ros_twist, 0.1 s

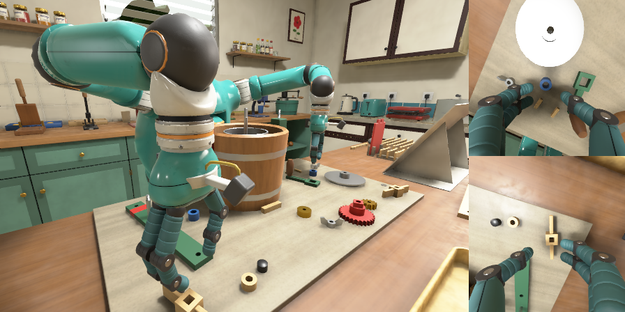R 623 -396 95, -1 0 -100, 20 -98 0, 42, tips 0 -30 146, 12 29 147, -12 29 147. L 490 196 82, 1 -1 -100, 36 -93 1, 42, tips 0 30 145, 12 -29 147, -12 -29 147. Base. Camera 825 -518 296, -69 67 -28, 69 72 0

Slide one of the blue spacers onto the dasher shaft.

right_twist: {linear: {x: 0.000, y: 0.000, z: 0.000}, angular: {x: 0.00, y: 0.00, z: 0.00}}
right_gripper: {position: 0.042}
right_thumb: {thumb_x: 0.000, thumb_y: 0.000, thumb_z: 0.000}
right_index: {index_x: 0.000, index_y: 0.000, index_z: 0.000}
right_middle: {middle_x: 0.000, middle_y: 0.000, middle_z: 0.000}
left_twist: {linear: {x: 0.000, y: 0.000, z: -0.059}, angular: {x: 0.00, y: 0.00, z: 0.00}}
left_gripper: {position: 0.042}
left_thumb: {thumb_x: 0.000, thumb_y: 0.000, thumb_z: 0.000}
left_index: {index_x: 0.000, index_y: 0.000, index_z: 0.000}
left_middle: {middle_x: 0.000, middle_y: 0.000, middle_z: 0.000}
cmd_vel: {linear: {x: 0.000, y: 0.000}, angular: {z: 0.00}}
